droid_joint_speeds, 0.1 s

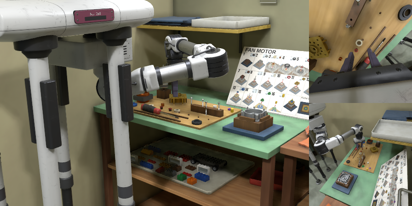R joints 52 100 -80 117 -77 95 -67, 660 51 879, -1 -1 -100, -73 -68 1, 41. Torso joints 521. Base. Camera -696 -983 1309, 73 62 -27, 64 -77 -2

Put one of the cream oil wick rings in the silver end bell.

[-0.58, -0.07, -0.16, -0.15, -0.11, -0.12, -0.11, 0.63, 0.000, 0.000, 0.000, 0.00]
